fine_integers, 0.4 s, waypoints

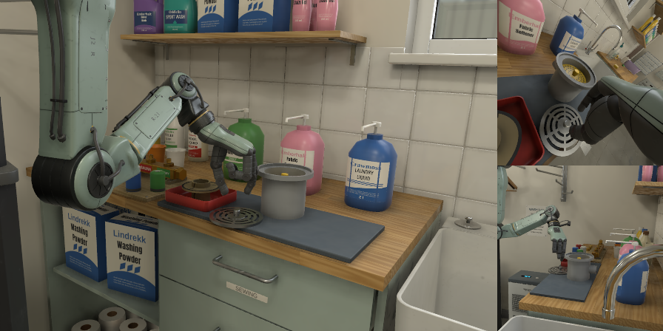R 434 47 989, 5 -5 -100, 71 -70 7, 20, tips 20 29 149, 20 84 150, 8 52 89, -14 49 80. Camera -179 -670 1265, 65 72 -23, 75 -66 4
43426,4721,98949,28436,11838,393,2005,1952,2891,14879,2019,8394,14974,766,5216,8888,-1361,4856,7995

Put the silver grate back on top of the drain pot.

43401,4766,96761,28840,10917,359,1924,1978,2829,14798,2008,8275,14968,754,5238,8923,-1362,4848,7954
